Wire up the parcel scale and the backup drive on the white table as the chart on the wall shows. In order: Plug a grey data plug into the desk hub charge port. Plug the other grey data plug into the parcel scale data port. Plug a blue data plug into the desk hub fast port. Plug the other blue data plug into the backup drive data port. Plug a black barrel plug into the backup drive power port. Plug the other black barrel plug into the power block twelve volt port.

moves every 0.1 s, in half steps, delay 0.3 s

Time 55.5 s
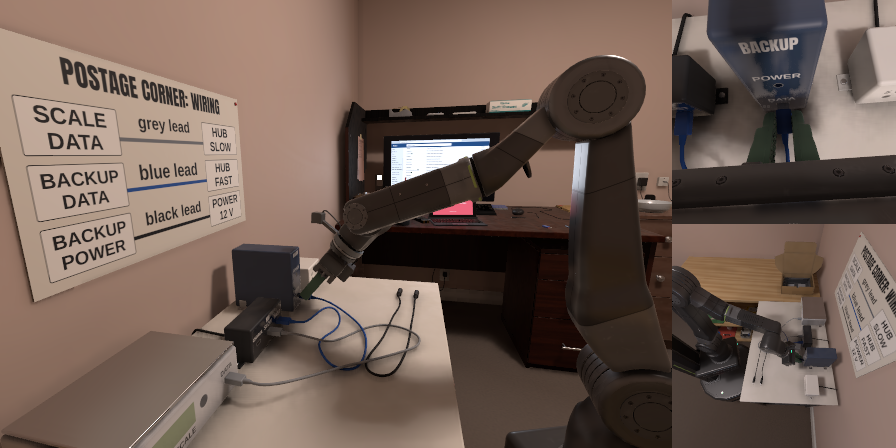C512 R482577419438577514522500597015e586485368

R512500498
R516500497
R516498497
hold
hold
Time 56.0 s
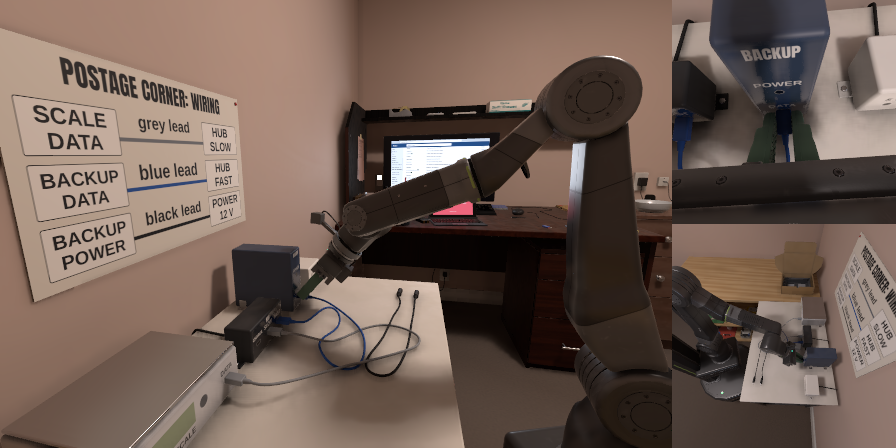C512 R481577419435575515522500598015e586485368

R508498498
hold
hold
hold
hold
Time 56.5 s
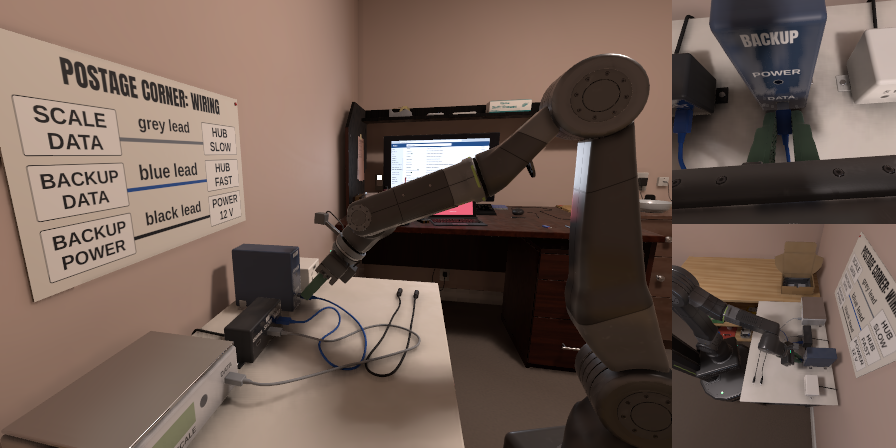C512 R483577419436575515522500598015e587485368

R500498498
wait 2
R502496498
R506496497
R515498495
R525500493
R530498488
R530498486
